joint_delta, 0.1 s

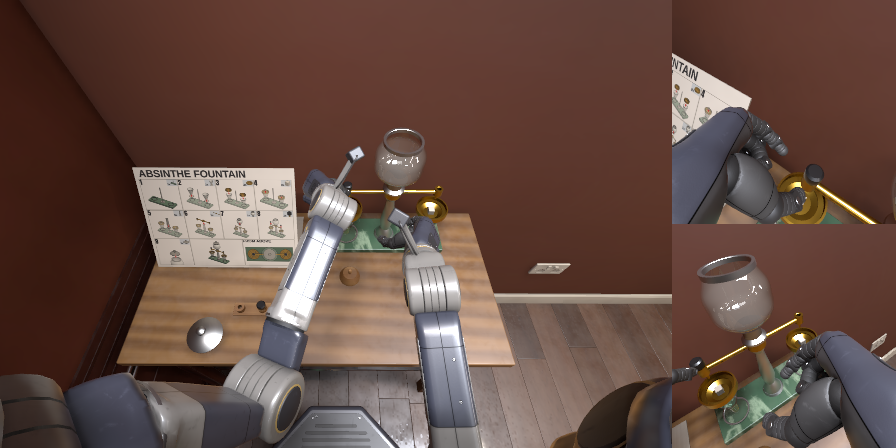R joints 51 -17 -61 117 -27 -53 72, 480 -120 293, 54 45 -71, 64 -77 0, 26, tips 15 18 124, 15 76 125, 6 43 74, -10 40 66, -22 39 60. L joints -47 31 28 74 -42 -55 92, 630 -2 267, 51 -43 -74, -63 -78 2, 25, tips 16 -19 124, 15 -75 126, 6 -44 74, -10 -40 66, -22 -39 60. Torso joints 803. Base. Head 0 54. Camera 107 -1 835, 59 0 -81, 0 -100 0

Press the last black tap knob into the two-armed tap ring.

R474488526483524534470501t500500500i500499500m500500500r500500500l501499499 L474419512583504474534499t500500500i500499499m500500500r500500500l500500500 B500500500 E501500
